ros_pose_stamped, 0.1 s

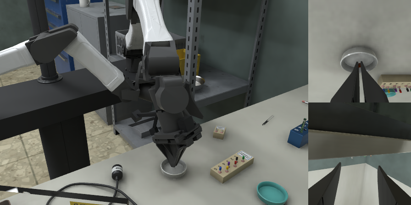R 440 276 30, 86 49 -16, -50 87 -2, 64. L 534 98 24, 42 8 -90, -18 98 0, 4. Camera 926 -258 461, -71 54 -46, 61 80 0
right_pose: {position: {x: 0.4396, y: 0.2758, z: 0.0300}, orientation: {x: -0.203, y: 0.733, z: 0.160, w: 0.629}}
right_gripper: {position: 0.0640}
left_pose: {position: {x: 0.5344, y: 0.0976, z: 0.0237}, orientation: {x: -0.090, y: 0.972, z: 0.022, w: 0.218}}
left_gripper: {position: 0.0042}

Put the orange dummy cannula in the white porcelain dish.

right_pose: {position: {x: 0.4398, y: 0.2758, z: 0.0300}, orientation: {x: -0.203, y: 0.733, z: 0.161, w: 0.629}}
left_pose: {position: {x: 0.5342, y: 0.0977, z: 0.0230}, orientation: {x: -0.090, y: 0.972, z: 0.022, w: 0.217}}
left_gripper: {position: 0.0221}
